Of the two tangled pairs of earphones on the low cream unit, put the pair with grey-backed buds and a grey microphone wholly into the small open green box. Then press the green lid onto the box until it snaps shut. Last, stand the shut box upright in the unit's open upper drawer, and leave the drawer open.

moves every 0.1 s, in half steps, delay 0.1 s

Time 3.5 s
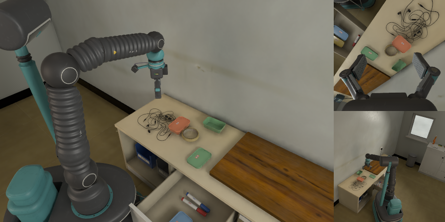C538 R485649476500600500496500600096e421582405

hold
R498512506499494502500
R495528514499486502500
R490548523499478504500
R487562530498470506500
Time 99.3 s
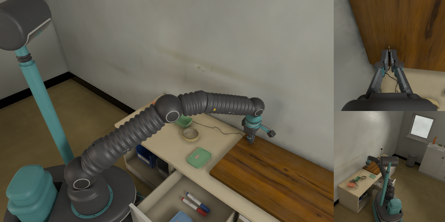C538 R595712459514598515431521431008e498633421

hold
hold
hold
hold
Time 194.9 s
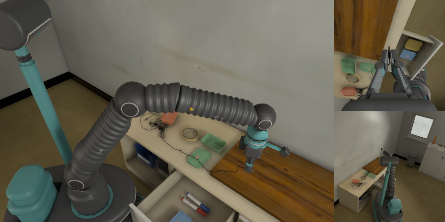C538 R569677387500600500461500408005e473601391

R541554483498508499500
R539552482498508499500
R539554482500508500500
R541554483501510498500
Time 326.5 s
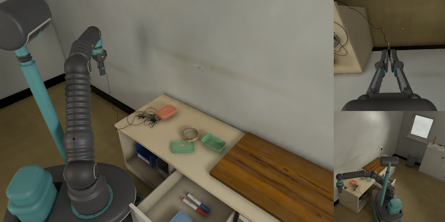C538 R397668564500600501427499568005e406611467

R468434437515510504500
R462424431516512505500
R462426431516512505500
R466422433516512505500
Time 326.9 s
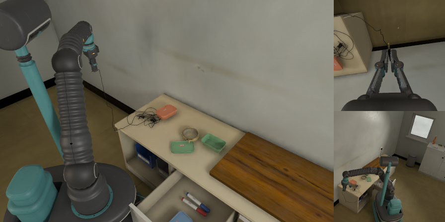C538 R391654552497599512432490573005e405597449

R470420437516512505500
R480416444516512505500
R491438463509510505500
R498472486503506502500
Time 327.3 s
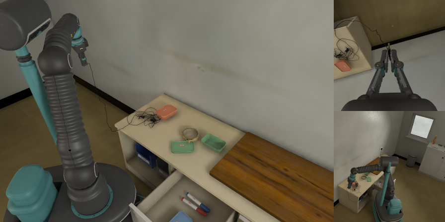C538 R384638538496597525439478576005e405587429

hold
hold
R500500500
hold
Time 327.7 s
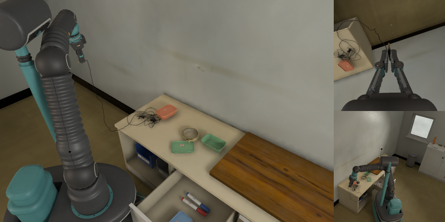C538 R384634537495596526442476578005e405586427

hold
hold
hold
hold
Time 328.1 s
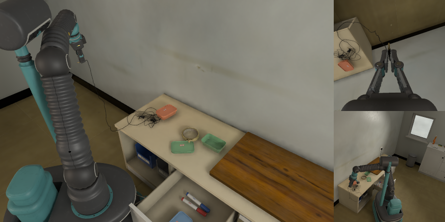C538 R384634537495596526442476578005e405586427

hold
hold
R522492514501502498500
R547482531503506500500
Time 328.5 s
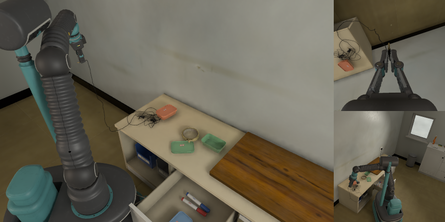C538 R384634537495596526442476578005e405586427

R566468546506510499500
R571454549508514499500
R562436540516520502500
R545420530524524508500
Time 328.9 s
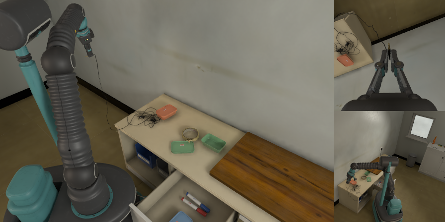C538 R396628545498595530447474580005e408588433

R534406521528526509500
R530404520528526509500
R531404519527526511500
R533408520527526511500
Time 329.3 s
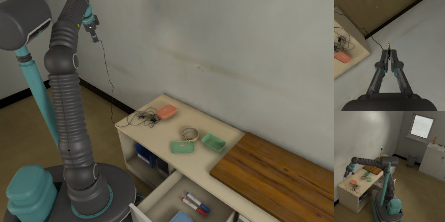C538 R405609550499589546464456582005e410588432

R533416523527524511500
R532424524529524512500
R533432526530522513500
R535438527530522513500
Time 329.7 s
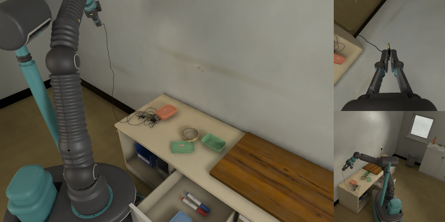C538 R411592555502578563483439577005e411588431

R536440528530522513500
R538444532530522513500
R540446533530520513500
R545452537529520515500
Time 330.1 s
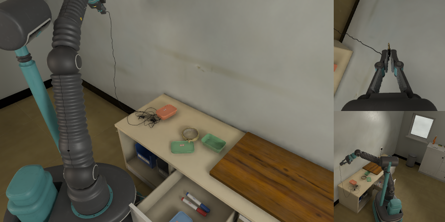C538 R419579561506563577501423563005e413588431

R550456541528522516500
R551460545528522519500
R553466546528520519500
R553470543527518518500
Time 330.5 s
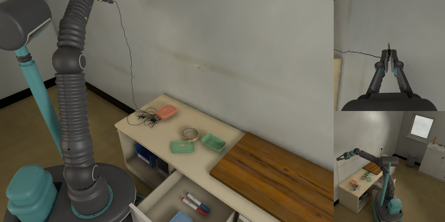C538 R429569570512548587520413545005e415589436

R543476536522514514500
R532482527515512509500
R515490514509506505500
R505496504
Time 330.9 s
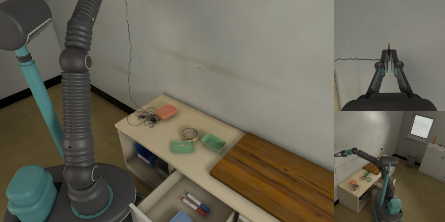C538 R438564577517536592533410529005e418592441

R501498498
hold
hold
hold
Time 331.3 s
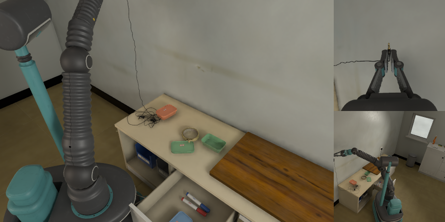C538 R439564578517534592534410527005e418592442

hold
hold
hold
hold
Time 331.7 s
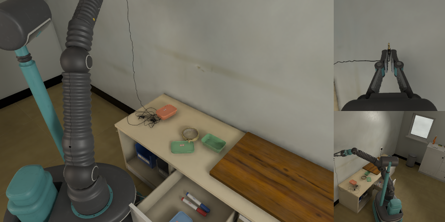C538 R439564578517534592534410527005e418592442

hold
hold
hold
hold
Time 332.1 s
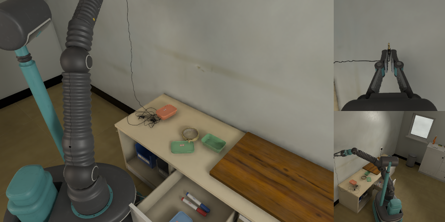C538 R439564578517534592534410527005e418592442

hold
hold
hold
hold
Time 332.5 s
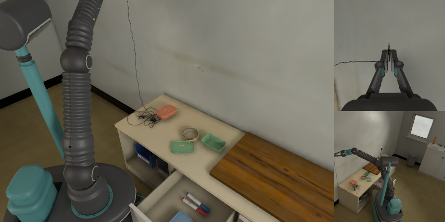C538 R439564578517534592534410527005e418592442

hold
hold
hold
hold
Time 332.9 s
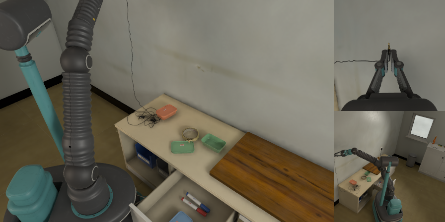C538 R439564578517534592534410527005e418592442

hold
hold
hold
hold
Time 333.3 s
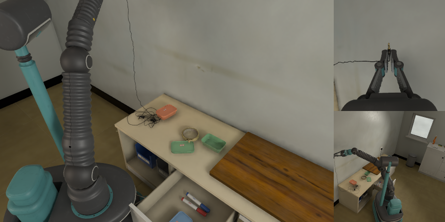C538 R439564578517534592534410527005e418592442

hold
hold
hold
hold
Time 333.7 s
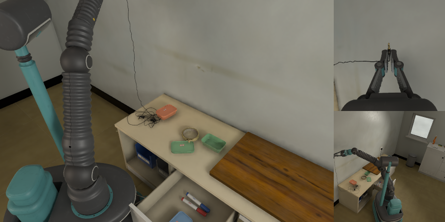C538 R439564578517534592534410527005e418592442

hold
hold
hold
R506528499496502502500
R510558500491504505500
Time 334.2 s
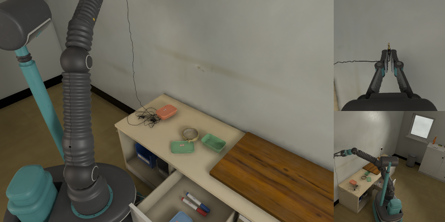C538 R439564578517534592534410527005e418592442

R516584502487506507500
R519600502483506509500
R522610501481506511500
R520610500481506511500
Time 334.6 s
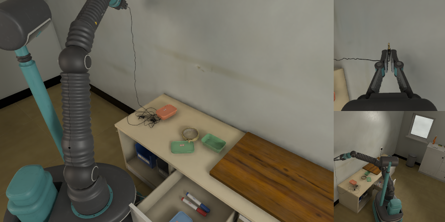C538 R443583579519545588541415535005e418591438

R520610500480508510500
R522610501481508508500
R522610501481506508500
R520610500481506511500
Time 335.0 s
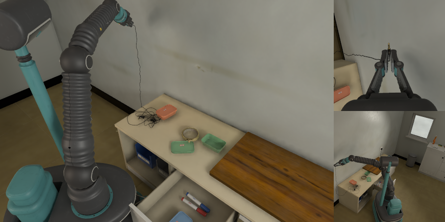C538 R447606579519557580548424543005e419591439

R518610499480506510500
R518610496480508510500
R518610496480508510500
R518610496480508510500
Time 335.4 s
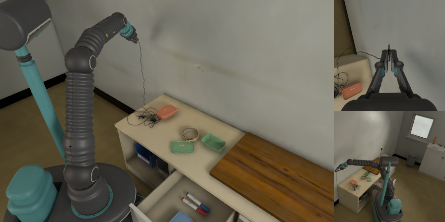C538 R451630579518569570556434550005e421593443

R518610496478508509500
R518610493477508510500
R518610493477508510500
R516608495480508510500
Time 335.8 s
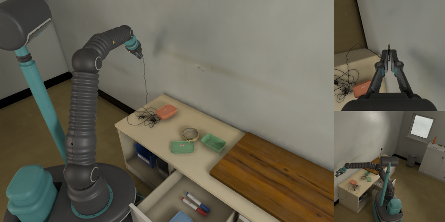C538 R455653578517580557563447556005e424598450

R516610495480506510500
R520608493480506510500
R530604488478508509500
R539600479480508507500
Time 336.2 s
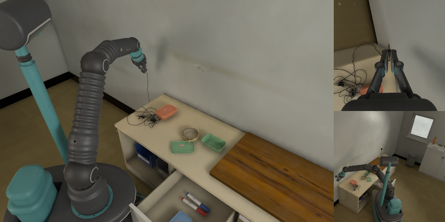C538 R459676576513589544569460560005e428604458

R552592469482508504500
R562584462483508502500
R567576458484510501500
R570572455484510501500
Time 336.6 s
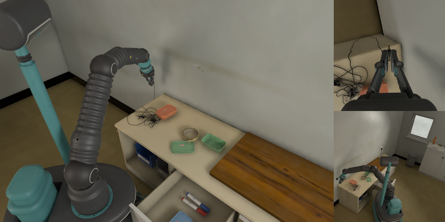C538 R470696570513594531574470560005e434611464

R567562456484508501500
R563554458487506500500
R559540459490504500500
R555532461
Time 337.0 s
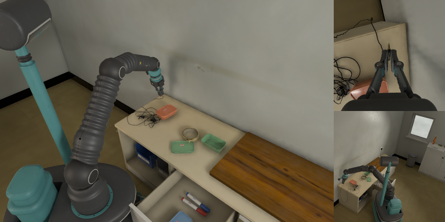C538 R484708561514597521578477559005e441616466

R552524462496500499500
R552522462
R552520462496500499500
R552520459
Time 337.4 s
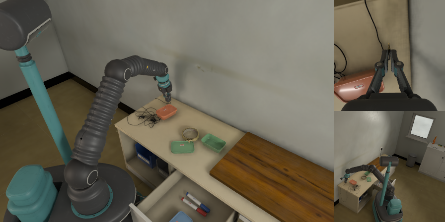C538 R495714553514597518578478559005e447617465

R546518463
R539516469497500500500
R525508481
hold
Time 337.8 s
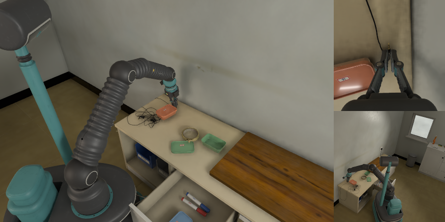C538 R505718545513598515578480560005e452617462

hold
hold
hold
hold
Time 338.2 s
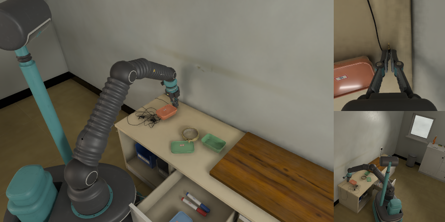C538 R505718545514598515578480560005e453617462

hold
hold
hold
hold
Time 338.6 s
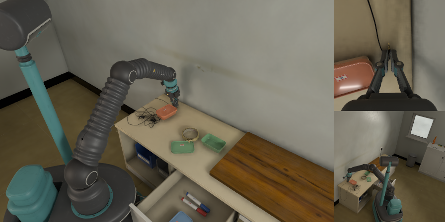C538 R505718545514598515578480560005e453617462

hold
hold
hold
hold
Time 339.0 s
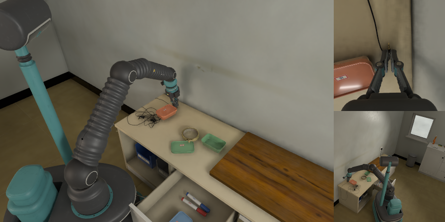C538 R505718545514598515578480560005e453617462

hold
hold
hold
hold
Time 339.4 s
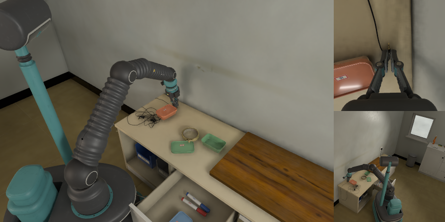C538 R505718545514598515578480560005e453617462

hold
R500500500500500500510
R500500500500500500508
hold
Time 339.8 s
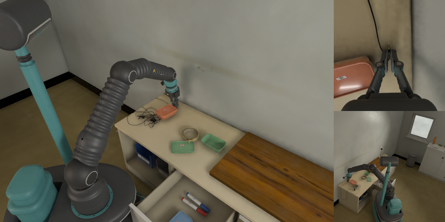C538 R505718545514598515578480560005e453617462

hold
hold
hold
hold
